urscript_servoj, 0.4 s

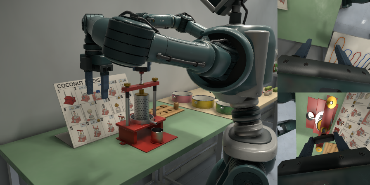R joints 116 28 -99 102 -67 89 -24, 414 -74 330, 0 0 -100, 99 12 0, 57. L joints 115 66 -101 113 -76 97 -64, 400 300 302, 0 0 -100, -94 35 0, 70. Torso joints 436. Base. Camera -38 929 485, 41 -88 -24, -91 -42 0
servoj([2.0313, 0.4817, -1.7202, 1.7822, -1.1619, 1.5556, -0.4243]) # right
rq_move(122) # right
servoj([2.0095, 1.1507, -1.7663, 1.9732, -1.3283, 1.6892, -1.1117]) # left
rq_move(94) # left
set_torso([0.436])
set_base([0.000, 0.000, 0.0000])

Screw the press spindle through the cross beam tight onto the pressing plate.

servoj([2.0867, 0.4732, -1.7854, 1.7872, -1.1220, 1.5093, 0.0934]) # right
rq_move(143) # right
servoj([2.0110, 1.1519, -1.7657, 1.9746, -1.3278, 1.6900, -1.1113]) # left
set_base([0.000, 0.000, -0.0001])
